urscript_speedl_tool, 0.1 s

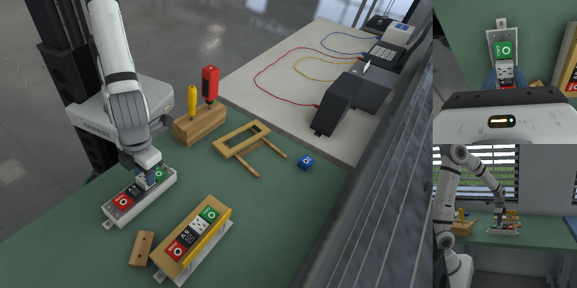R -151 555 399, 0 100 1, 78 1 -63, 37. Camera 631, 5 72 69, 100 -7 0

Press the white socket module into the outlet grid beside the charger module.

speedl(in_tool([-0.002, 0.001, 0.056, 0.00, 0.00, 0.00]), a=5)
rq_move(255)
